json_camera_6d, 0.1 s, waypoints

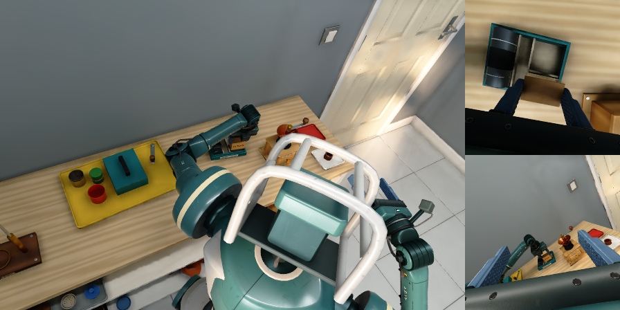R 364 72 878, -25 -74 62, 86 12 50, 110. L 23 -64 1377, -19 39 90, 95 -14 27, 59. Base. Camera 1129, 12 -60 -79
{"right": {"position": [0.364, 0.072, 0.878], "rotation": [0.441, -0.657, -0.612, 0.861, 0.116, 0.496], "gripper": 0.110}, "left": {"position": [0.023, -0.064, 1.377], "rotation": [-0.231, -0.911, 0.343, 0.953, -0.142, 0.266], "gripper": 0.059}, "base": [0.000, 0.000, 0.000]}

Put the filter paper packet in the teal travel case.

{"right": {"position": [0.363, 0.072, 0.879], "rotation": [0.440, -0.657, -0.612, 0.861, 0.116, 0.496], "gripper": 0.110}, "left": {"position": [0.021, -0.054, 1.390], "rotation": [-0.215, -0.912, 0.349, 0.959, -0.129, 0.254], "gripper": 0.049}, "base": [0.000, 0.000, 0.000]}
